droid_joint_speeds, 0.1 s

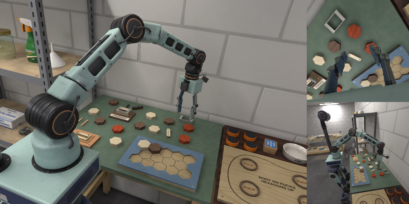R joints 14 50 -24 69 20 66 -11, 573 -286 114, -2 0 -100, -47 -88 0, 72. Torso joints 405. Base. Camera -383 -426 657, 84 27 -47, 35 -93 8

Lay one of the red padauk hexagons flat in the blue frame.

[0.17, 0.58, 0.01, -0.76, 0.14, 0.21, 0.46, 0.48, 0.000, 0.000, 0.000, 0.00]
